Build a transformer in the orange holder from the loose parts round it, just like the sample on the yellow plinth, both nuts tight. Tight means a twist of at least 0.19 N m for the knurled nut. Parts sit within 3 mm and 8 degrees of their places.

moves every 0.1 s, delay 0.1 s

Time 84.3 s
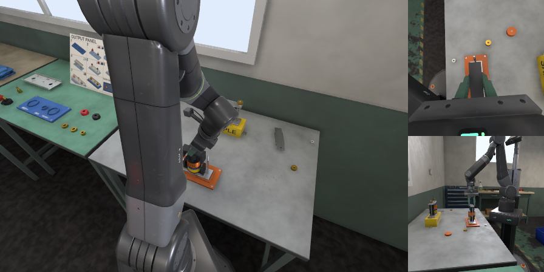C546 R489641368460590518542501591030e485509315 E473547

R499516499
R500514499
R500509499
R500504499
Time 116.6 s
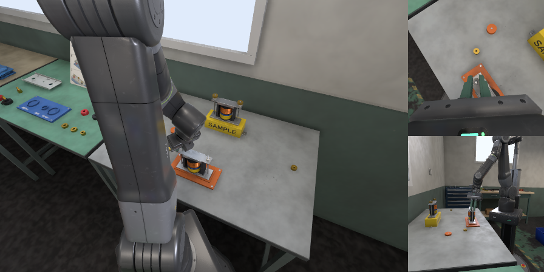C546 R476644376475591534582501558014e476508314 E473547

hold
hold
hold
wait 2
R500494499
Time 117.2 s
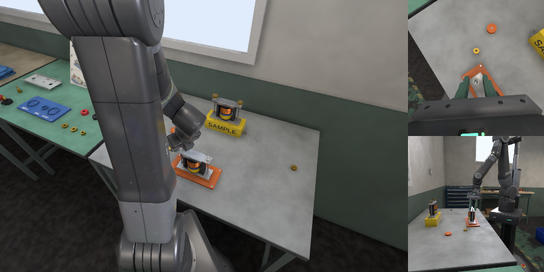C546 R476645376475591534582501558030e476508314 E473547

R501487499
R508479498499496499500
R517476498497492499503
R527486498495488499500
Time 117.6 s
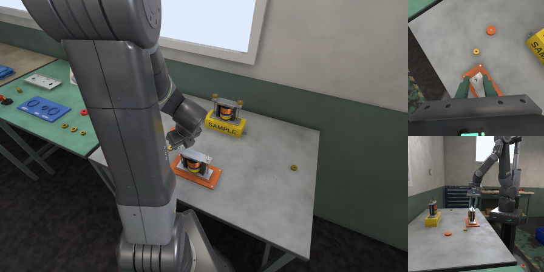C546 R478639375475591533580501560030e476507308 E473547

R534500497494485498504
R537508497494484497500
R538510497494484497500
R538510496494483497500
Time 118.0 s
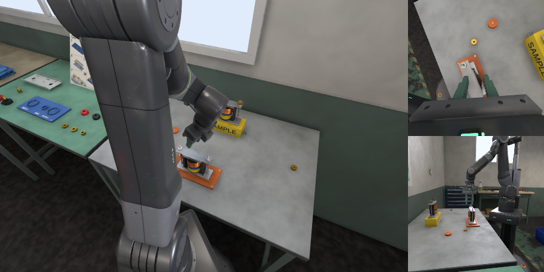C546 R494638374472594518564505577034e483509315 E473547

R538509496494483496504
R538509496495483496500
R538509496495483496500
R538509497495483495500
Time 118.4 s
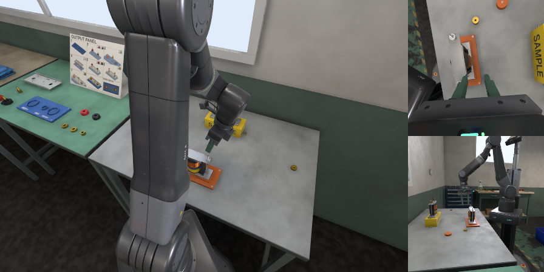C546 R511642372474596502541509591038e492514325 E473547

R538509497495483494503
R539509497496483494500
R539509497496483494500
R539508497497483494500
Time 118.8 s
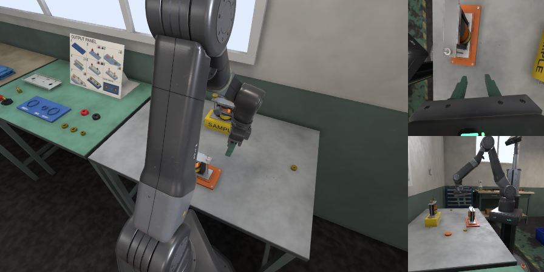C546 R529646371482598489517514598041e499519333 E473547

R540508498497483494504
R540509498497483493500
R539509498498483493500
R539508498498482493500
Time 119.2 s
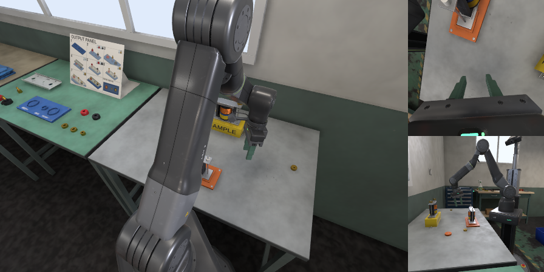C546 R545650370493598482496518598045e505523337 E473547

R540508499498482493500
R540508499499483493500
R540508499500483493500
R540508500500482493500
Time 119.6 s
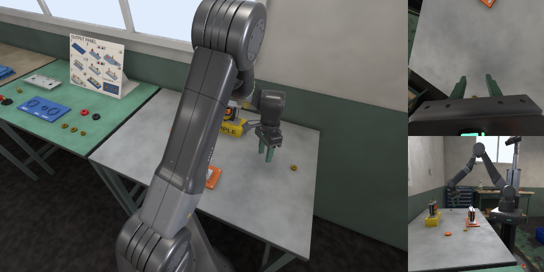C546 R563653370508598479471522593045e511528340 E473547

R540508500501482493500
R539508500501482492500
R538508501501482492500
R535507501502484494500
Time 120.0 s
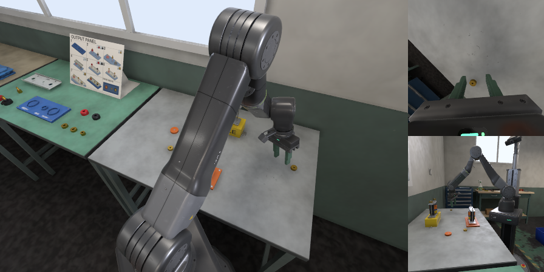C546 R583658370524596484447527580045e521534341 E473547

R531506501502486495500
R522504500501490496500
R512502500501494497500
R505500501501497498500
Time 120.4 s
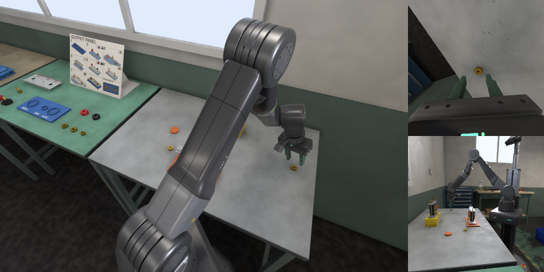C546 R594661370532594491435529570045e525537341 E473547

hold
hold
R499499499
hold
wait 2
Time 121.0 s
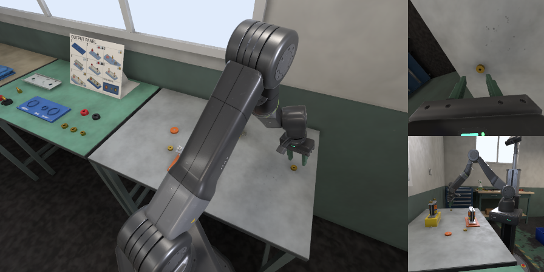C546 R596661370534594492434529569045e526537341 E473547

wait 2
R499501500501500502500
R499503500501500504500
R500506499502501508500
R500509499503501513500
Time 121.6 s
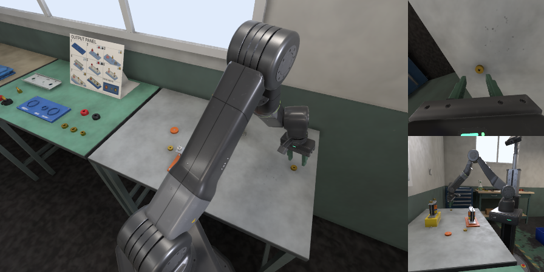C546 R596662370529595493433526569045e527537341 E473547

R500511499504500516500
R499512500504499516500
R499514500503499513500
R499516500502500510500
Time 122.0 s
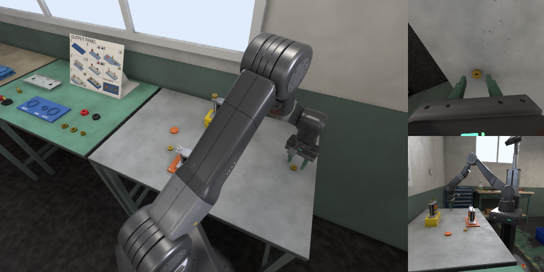C546 R596668370505600499429504570045e535544340 E473547

R499515500501500506500
R499511499
R499505499
hold
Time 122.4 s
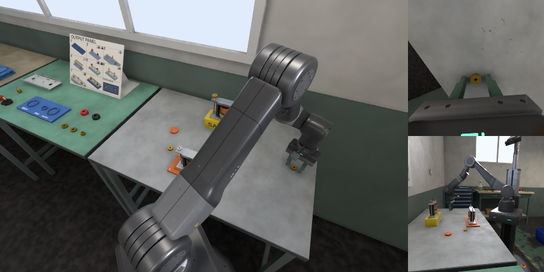C546 R596673370500600500428500570045e538548341 E473547

hold
R499500500500500499460
R499500500500500500460
R499499500500500500460
R500499499500500500461
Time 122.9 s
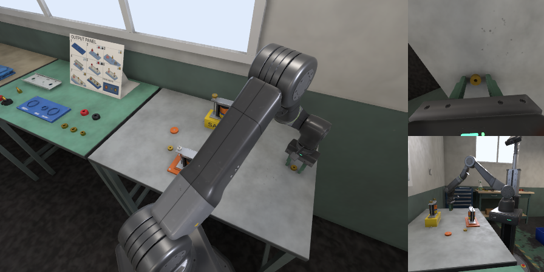C546 R596673371500600500429500570028e538548341 E473547

hold
hold
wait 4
R498496500500498500500
R495492499500495500500
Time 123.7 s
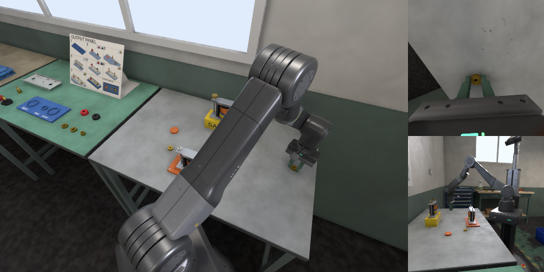C546 R596673370500600500428500570024e538547341 E473547

R488487498500491500500
R480482498500488499500
R470478497500485500500
R462477496500483500500
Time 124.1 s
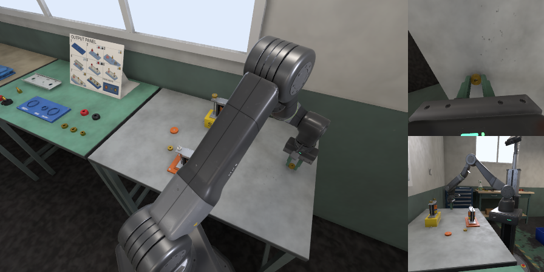C546 R591668370500600500420500560024e534542339 E473547

R457477495500482500500
R454478496500482501500
R453478495500482501500
R452479495500483500500
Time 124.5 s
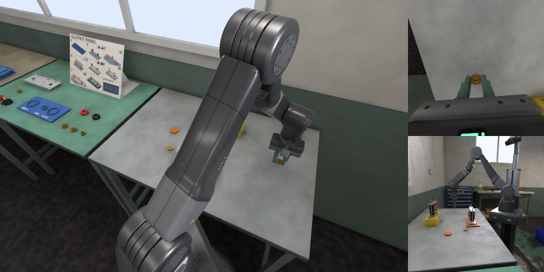C546 R573658368500600500407500536024e521530335 E473547

R451479495500483500500
R451480495499483501500
R452480494500483501500
R451480494500483501500
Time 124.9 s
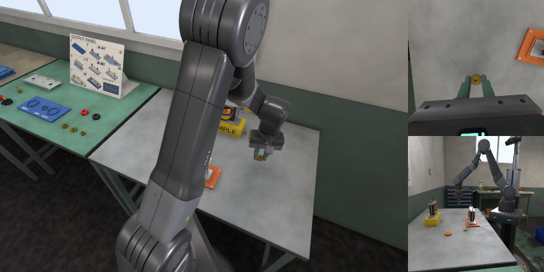C546 R552649366500600500401500510024e505519329 E473547

R451481495500483500500
R451482495500482500500
R452483495500482501500
R454485495500482501500
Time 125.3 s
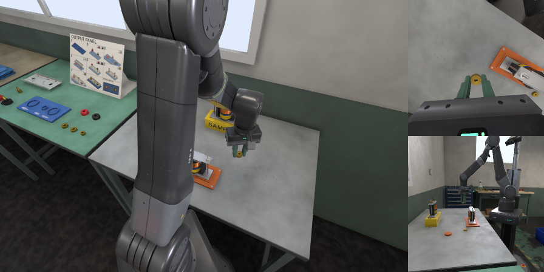C546 R530641364501600500401501483024e491511319 E473547

R457487495500482501500
R460490496500483501500
R467495497500484500500
R475499498500486500500
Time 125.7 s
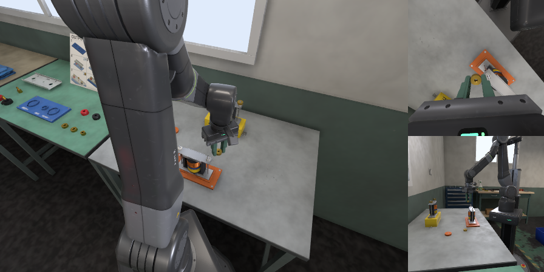C546 R511635362500600500410500457024e481507309 E473547

R486502499500490501500
R494503500500494501500
hold
hold
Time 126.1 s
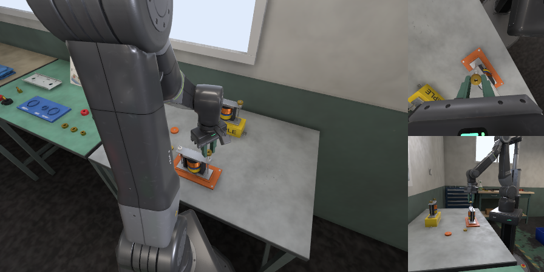C546 R504636362500600500418500443024e478507308 E473547

R500500499
hold
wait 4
R499504500
R500508499500499499500
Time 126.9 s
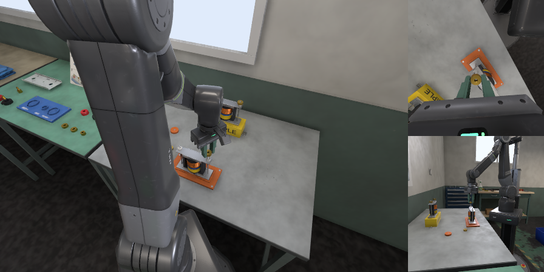C546 R504636362500600500418500443024e478507308 E473547

R500509499
R499508500
R499507500
R500506499
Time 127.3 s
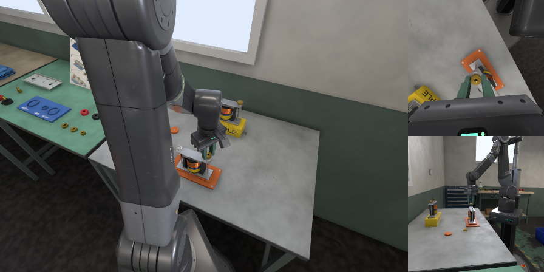C546 R504640362500600500418500442024e479508311 E473547

R500504499
hold
hold
R500501499500523500500
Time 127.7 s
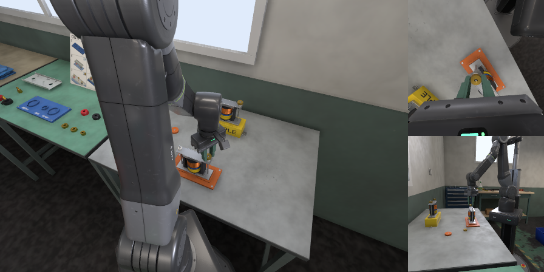C546 R504642362500600500418500442024e479508313 E473547

R500501499500546500500
R500501499500553500500
R499501499500554500500
R499501499500555500500
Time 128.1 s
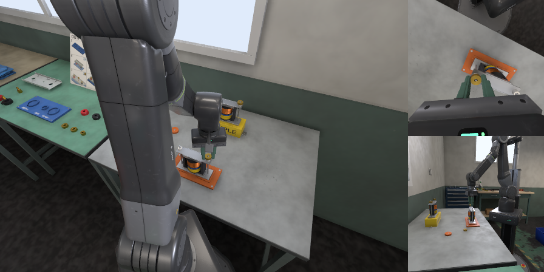C546 R504642362500600500400500503024e479508313 E473547

R499501500500555500500
R499501500500554500500
R499501500501554500500
R499501500501554500500
